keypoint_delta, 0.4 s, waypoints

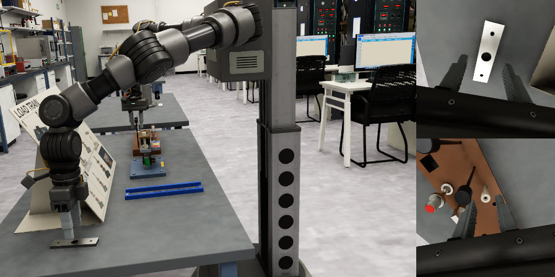R -340 372 1705, 0 100 0, -100 0 9, 30. L -351 436 857, 0 100 -1, -3 1 100, 55. Base. Camera 1242, -1 25 97, 100 5 0

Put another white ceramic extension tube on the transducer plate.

R500528500 B500500500
